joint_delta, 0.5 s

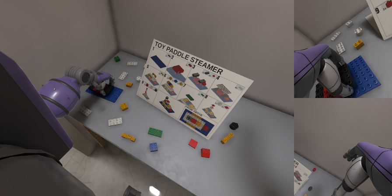R joints 131 44 -62 95 -100 107 -133, 494 -192 599, 0 0 -100, 100 0 0, 96, tips 15 -12 123, 21 106 124, 4 106 125, -13 107 122. L joints 11 36 15 92 39 -53 -5, 423 453 40, 1 2 -100, -99 -12 -1, 57, tips 15 -11 124, 24 -83 125, 7 -83 125, -10 -42 56. Torso joints 474. Base. Head 30 55. Camera 127 36 613, 50 29 -82, 50 -87 0

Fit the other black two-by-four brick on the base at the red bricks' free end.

R500499500499500500500500 L504496494481501516490485t503463491i498520497m499519496r500501500
